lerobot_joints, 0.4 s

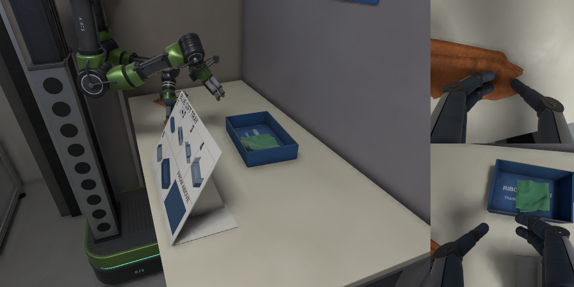R joints 15 -12 123 44 -99 66, 463 -224 201, 50 0 -87, 16 -98 9, 42, tips 0 -30 145, 12 29 147, -12 29 146. L joints -37 -10 95 41 -77 96, 300 -35 25, 0 -2 -100, -40 -91 2, 25, tips 0 22 146, 12 -20 147, -12 -20 147. Torso joints 747. Base. Camera 156 -1223 625, 24 81 -53, 95 -30 -4
{"right_j1.pos": 14.6, "right_j2.pos": -12.2, "right_j3.pos": 123.2, "right_j4.pos": 43.9, "right_j5.pos": -98.8, "right_j6.pos": 66.2, "right_grip.pos": 33, "right_thumb_x.pos": 0.0, "right_thumb_y.pos": -30.5, "right_thumb_z.pos": 145.3, "right_index_x.pos": 11.5, "right_index_y.pos": 28.7, "right_index_z.pos": 146.6, "right_middle_x.pos": -11.5, "right_middle_y.pos": 29.0, "right_middle_z.pos": 146.5, "left_j1.pos": -36.8, "left_j2.pos": -10.0, "left_j3.pos": 95.3, "left_j4.pos": 41.0, "left_j5.pos": -77.5, "left_j6.pos": 96.4, "left_grip.pos": 20, "left_thumb_x.pos": 0.0, "left_thumb_y.pos": 21.9, "left_thumb_z.pos": 145.6, "left_index_x.pos": 11.5, "left_index_y.pos": -20.3, "left_index_z.pos": 147.0, "left_middle_x.pos": -11.5, "left_middle_y.pos": -20.5, "left_middle_z.pos": 146.6, "t1.pos": 746.9, "forward.pos": 0.0, "left.pos": 0.0, "turn_left.pos": 0.0}

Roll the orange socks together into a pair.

{"right_j1.pos": 14.6, "right_j2.pos": -12.2, "right_j3.pos": 123.2, "right_j4.pos": 43.9, "right_j5.pos": -98.8, "right_j6.pos": 66.2, "right_grip.pos": 34, "right_thumb_x.pos": 0.0, "right_thumb_y.pos": -30.7, "right_thumb_z.pos": 145.6, "right_index_x.pos": 11.5, "right_index_y.pos": 28.8, "right_index_z.pos": 146.7, "right_middle_x.pos": -11.5, "right_middle_y.pos": 29.8, "right_middle_z.pos": 146.9, "left_j1.pos": -36.8, "left_j2.pos": -10.0, "left_j3.pos": 94.6, "left_j4.pos": 41.0, "left_j5.pos": -77.0, "left_j6.pos": 95.9, "left_grip.pos": 20, "left_thumb_x.pos": 0.0, "left_thumb_y.pos": 22.0, "left_thumb_z.pos": 145.5, "left_index_x.pos": 11.5, "left_index_y.pos": -20.2, "left_index_z.pos": 147.1, "left_middle_x.pos": -11.5, "left_middle_y.pos": -20.9, "left_middle_z.pos": 146.6, "t1.pos": 746.9, "forward.pos": 0.0, "left.pos": -0.1, "turn_left.pos": 0.0}
